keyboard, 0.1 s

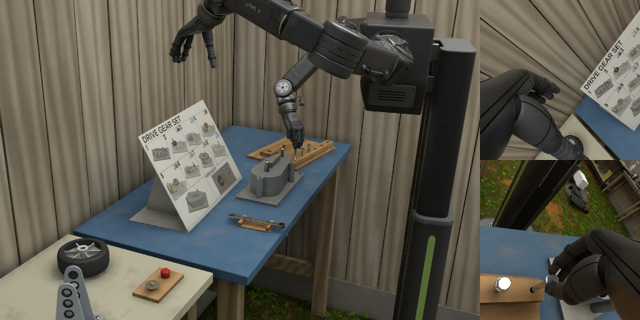R 217 691 1911, 0 100 0, 38 0 -92, 7, tips 13 28 104, 20 49 105, 5 47 106, -8 33 51, -18 33 45. L -94 278 1339, 0 100 0, 79 0 -61, 81, tips 13 10 103, 18 -89 104, 3 -90 105, -11 -90 102, -24 -88 86. Base. Camera 782, 1 37 93, 100 -2 0

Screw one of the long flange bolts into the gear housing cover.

R> r7 s19 e2 x7 thumb 0 2 -1
